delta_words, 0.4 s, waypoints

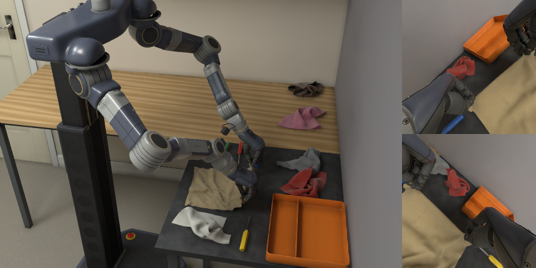R 143 1060 1265, 2 100 5, 100 -2 -4, 0, tips 12 41 125, 18 52 126, 4 52 125, -13 47 122, -28 49 109. L 188 1060 1447, -1 100 -6, -91 2 41, 0, tips 15 -45 123, 21 -50 126, 6 -48 125, -12 -47 122, -28 -49 109. Base. Camera 1129, -1 54 84, 100 1 0

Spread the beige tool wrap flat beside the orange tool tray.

R right 28 down 35 near 10 tipaway 0t506522491i502485495m501494498r500501500l500501500 L right 29 down 35 near 5 tipaway 0 open 1t505471484i498520491m499509495r500499500l500499500 B500500500
